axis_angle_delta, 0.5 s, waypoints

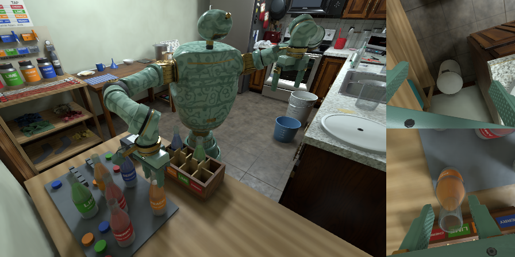R 576 -393 173, 0 0 -100, -85 -53 0, 48. L 427 199 349, 0 0 -100, 0 100 0, 110. Base. Camera 979 -406 615, -79 28 -55, 33 94 0

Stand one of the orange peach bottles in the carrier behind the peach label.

right position: 0.1 0.1 0.1; rotation: 0.50 0.83 -0.25 0.1; gripper: 1.6
left position: 0.0 0.0 0.0
base: 0.0 0.0 0.0
